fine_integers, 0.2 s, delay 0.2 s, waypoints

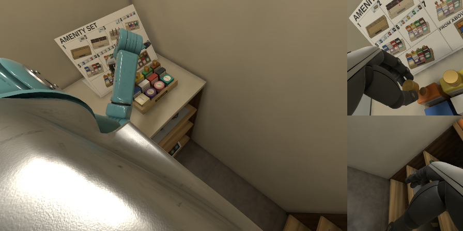R 139 -321 735, 0 0 -100, 88 -48 0, 96, tips 15 -12 123, 21 106 124, 4 106 125. L 321 533 1001, -1 -1 -100, 21 -98 1, 18, tips 16 -30 125, 24 -63 125, 6 -63 125. Base. Head 40 58. Camera 86 44 1473, 40 34 -85, 65 -76 0
13858,-32057,73515,-27009,-16034,77,9600,1504,-1204,12307,2121,10565,12425,405,10633,12532,32069,53315,100066,31167,3236,-166,1845,1556,-2988,12453,2411,-6338,12491,611,-6327,12532,0,0,0,7016,10159

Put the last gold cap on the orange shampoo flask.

13799,-32108,73525,-26972,-16167,93,9600,1500,-1198,12309,2123,10560,12426,403,10630,12534,32901,52783,99359,31146,3219,-117,422,1642,-4245,12132,2258,-5849,12376,608,-5658,12310,-2,0,0,6994,10155
